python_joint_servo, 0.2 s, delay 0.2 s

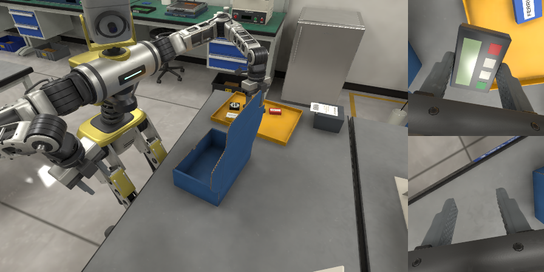R joints 115 95 -98 130 113 -95 39, 279 -312 189, 0 28 -96, 0 96 28, 50. L joints 120 67 -122 108 97 -77 15, 432 329 136, 10 -3 -99, 37 93 1, 53. Torso joints 346. Base. Camera 752 -517 702, -43 64 -64, 83 56 1
right.servo_j([2.011, 1.661, -1.713, 2.278, 1.968, -1.649, 0.673])
right.gripper.move(0.050)
left.servo_j([2.088, 1.177, -2.124, 1.878, 1.698, -1.344, 0.264])
left.gripper.move(0.053)
torso.move(0.346)
base.move(0.000, 0.000, 0.000)

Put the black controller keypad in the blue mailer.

right.servo_j([2.014, 1.660, -1.710, 2.276, 1.972, -1.653, 0.674])
left.servo_j([2.143, 1.069, -2.149, 2.107, 1.680, -1.312, 0.872])
left.gripper.move(0.040)
torso.move(0.345)
